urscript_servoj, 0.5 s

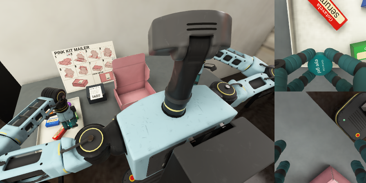R joints 97 97 -75 140 -73 105 89, 289 -328 200, 0 -1 -100, -71 71 0, 102, tips 19 -59 131, 19 59 131, -19 58 131, -19 -59 131. L joints 101 91 -106 126 -93 85 36, 362 359 79, 1 0 -100, 100 2 1, 12, tips 19 13 130, 19 -15 130, -19 -14 130, -19 14 130. Torso joints 639. Base. Camera -126 189 701, 65 -28 -70, -39 -92 0
servoj([1.7007, 1.7008, -1.3041, 2.4398, -1.2784, 1.8411, 1.5580]) # right
rq_move(22) # right
set_thumb([0.019, -0.059, 0.131]) # right
set_index([0.019, 0.059, 0.131]) # right
set_middle([-0.019, 0.058, 0.131]) # right
set_ring([-0.019, -0.059, 0.131]) # right
servoj([1.7607, 1.5802, -1.8530, 2.1931, -1.6299, 1.4907, 0.6352]) # left
rq_move(228) # left
set_thumb([0.019, 0.013, 0.130]) # left
set_index([0.019, -0.015, 0.130]) # left
set_middle([-0.019, -0.014, 0.130]) # left
set_ring([-0.019, 0.014, 0.130]) # left
set_torso([0.639])
set_base([0.000, 0.000, 0.0000])

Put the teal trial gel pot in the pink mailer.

rq_move(23) # right
set_index([0.019, 0.058, 0.131]) # right
servoj([1.8059, 1.5808, -1.7754, 2.1942, -1.5553, 1.5967, 0.6323]) # left
rq_move(255) # left
set_thumb([0.019, 0.004, 0.126]) # left
set_index([0.019, 0.003, 0.122]) # left
set_middle([-0.019, 0.002, 0.123]) # left
set_ring([-0.019, -0.004, 0.123]) # left
set_base([0.000, 0.000, 0.0001])
